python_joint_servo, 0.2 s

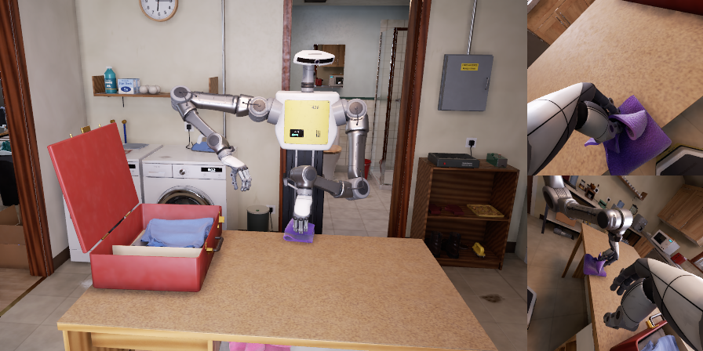R joints 29 100 -72 144 30 -13 33, 394 -284 188, 7 12 -99, 57 81 14, 44, tips 14 21 134, 25 81 135, 6 81 135, -11 82 132. L joints 25 6 -48 104 10 -103 53, 498 -21 46, -34 3 -94, -93 9 35, 0, tips 18 -45 134, 26 -61 136, 5 -61 135, -11 -54 132. Torso joints 809. Base. Camera 2147 -31 729, -96 -8 -27, -9 100 1
right.servo_j([0.500, 1.745, -1.262, 2.518, 0.530, -0.229, 0.568])
right.gripper.move(0.044)
right.move_thumb(0.014, 0.021, 0.134)
right.move_index(0.025, 0.081, 0.135)
right.move_middle(0.006, 0.081, 0.135)
right.move_ring(-0.011, 0.082, 0.132)
left.servo_j([0.441, 0.096, -0.842, 1.808, 0.175, -1.803, 0.917])
left.gripper.move(0.000)
left.move_thumb(0.018, -0.045, 0.134)
left.move_index(0.026, -0.061, 0.136)
left.move_middle(0.005, -0.061, 0.135)
left.move_ring(-0.011, -0.054, 0.132)
torso.move(0.809)
base.move(0.000, 0.000, 0.000)

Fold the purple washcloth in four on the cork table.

right.servo_j([0.503, 1.747, -1.263, 2.519, 0.534, -0.229, 0.566])
right.move_index(0.025, 0.080, 0.135)
left.servo_j([0.483, 0.103, -0.837, 1.757, 0.257, -1.809, 0.933])
left.move_thumb(0.023, -0.084, 0.110)
left.move_index(0.021, -0.036, 0.124)
left.move_middle(0.005, -0.047, 0.129)
left.move_ring(-0.011, -0.053, 0.132)
torso.move(0.808)
